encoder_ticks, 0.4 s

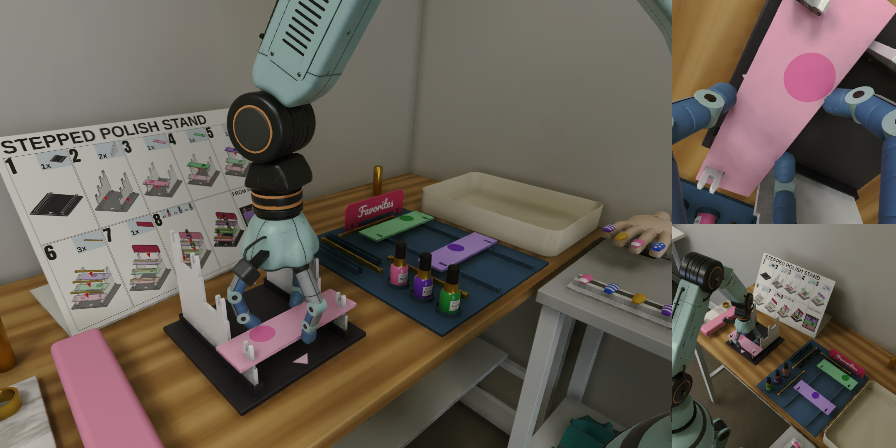R joints -25 26 114 -7 32 20, 373 189 58, -2 0 -100, 98 19 -2, 67, tips 0 -46 146, 33 21 146, -34 20 146. Torso joints 222. Base. Camera -47 385 393, 77 -50 -40, -54 -84 1
1764,2349,3345,1966,2413,2271,67,0,-46,146,33,21,146,-34,20,146,222,0,0,2048

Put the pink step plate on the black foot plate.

1764,2357,3347,1964,2403,2273,69,0,-48,146,35,21,146,-36,21,146,222,0,0,2048
